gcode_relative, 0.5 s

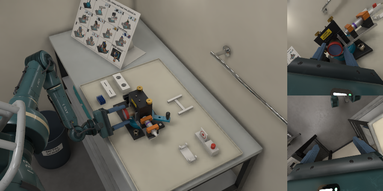R 371 -189 1167, 0 0 -100, 0 100 0, 110. L 361 472 938, 91 42 -1, 23 -52 -82, 58. Base. Camera 386 -375 1935, 5 69 -72, 100 -6 0

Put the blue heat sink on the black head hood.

T2 G91 G1 X-25.4 Y-11.4 Z9.7 A1.1 B2.0 C-2.5 S57.9
